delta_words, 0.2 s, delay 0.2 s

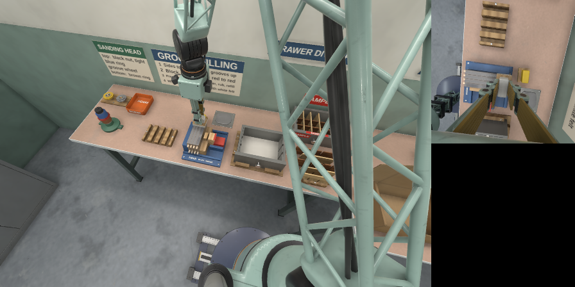R -75 627 532, 0 100 -1, 24 1 97, 24. Camera 761, 0 85 53, 100 0 0

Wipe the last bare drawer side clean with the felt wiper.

R down 4 near 1 tipaway 1 tipright 1 close 13
